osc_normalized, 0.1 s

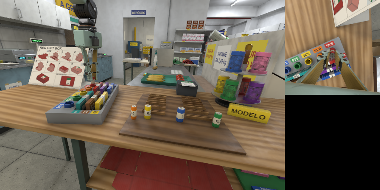R 867 -45 108, 0 0 -100, 95 -32 0, 21. Camera 189 -479 275, 92 17 -34, 20 -98 4

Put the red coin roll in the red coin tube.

[0.000, 0.000, -0.036, 0.000, 0.000, 0.000, 1.00]
